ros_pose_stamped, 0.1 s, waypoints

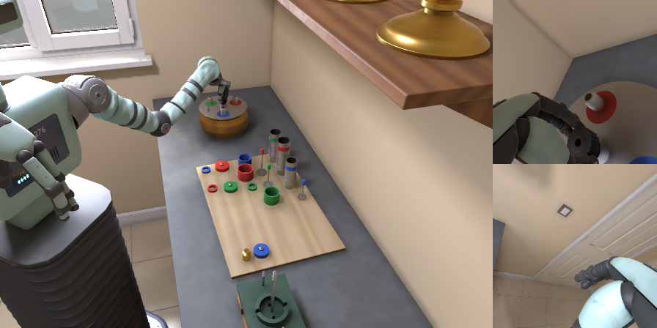R 496 -261 632, 0 0 -100, 100 0 0, 81, tips 13 -10 103, 18 89 104, 3 90 105. L 159 804 150, -1 0 -100, 11 -99 0, 27, tips 13 -20 104, 20 -60 106, 5 -60 105. Base. Camera 841 -446 920, -33 71 -62, 91 42 0
right_pose: {position: {x: 0.4958, y: -0.2609, z: 0.6323}, orientation: {x: 0.707, y: 0.707, z: 0.000, w: 0.001}}
right_gripper: {position: 0.0806}
right_thumb: {thumb_x: 0.0126, thumb_y: -0.0103, thumb_z: 0.1033}
right_index: {index_x: 0.0178, index_y: 0.0890, index_z: 0.1043}
right_middle: {middle_x: 0.0034, middle_y: 0.0896, middle_z: 0.1053}
left_pose: {position: {x: 0.1586, y: 0.8040, z: 0.1505}, orientation: {x: -0.998, y: -0.057, z: 0.005, w: 0.000}}
left_gripper: {position: 0.0275}
left_thumb: {thumb_x: 0.0133, thumb_y: -0.0198, thumb_z: 0.1043}
left_index: {index_x: 0.0199, index_y: -0.0601, index_z: 0.1056}
left_middle: {middle_x: 0.0052, middle_y: -0.0596, middle_z: 0.1048}
base: {forward: 0.0000, left: 0.0000, turn_left: 0.000}

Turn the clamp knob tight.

right_pose: {position: {x: 0.4963, y: -0.2605, z: 0.6321}, orientation: {x: 0.707, y: 0.707, z: 0.000, w: -0.001}}
left_pose: {position: {x: 0.1584, y: 0.8041, z: 0.1500}, orientation: {x: -0.958, y: 0.287, z: -0.001, w: -0.001}}
left_gripper: {position: 0.0126}
left_thumb: {thumb_x: 0.0131, thumb_y: -0.0265, thumb_z: 0.1033}
left_index: {index_x: 0.0199, index_y: -0.0549, index_z: 0.1047}
left_middle: {middle_x: 0.0053, middle_y: -0.0574, middle_z: 0.1048}
base: {forward: 0.0007, left: -0.0006, turn_left: -0.001}
